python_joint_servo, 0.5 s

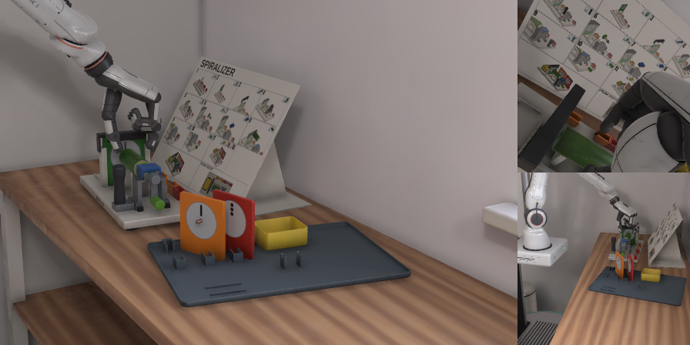R joints -34 6 120 -52 33 59, 553 262 962, 0 0 -100, 100 1 0, 32, tips 21 29 176, 22 104 178, 9 62 105, -14 57 94, -30 56 85. Torso joints 497. Base. Camera 9 -1522 1450, 42 86 -29, 90 -43 2
arm.servo_j([-0.586, 0.108, 2.094, -0.907, 0.577, 1.022])
arm.gripper.move(0.032)
arm.move_thumb(0.021, 0.029, 0.176)
arm.move_index(0.022, 0.104, 0.178)
arm.move_middle(0.009, 0.062, 0.105)
arm.move_ring(-0.014, 0.057, 0.094)
arm.move_little(-0.030, 0.056, 0.085)
torso.move(0.497)
base.move(0.000, 0.000, 0.000)

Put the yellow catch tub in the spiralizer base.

arm.servo_j([-0.586, 0.161, 2.123, -1.007, 0.512, 1.171])
arm.gripper.move(0.026)
arm.move_thumb(0.021, 0.034, 0.176)
arm.move_index(0.022, 0.099, 0.178)
arm.move_middle(0.008, 0.062, 0.104)
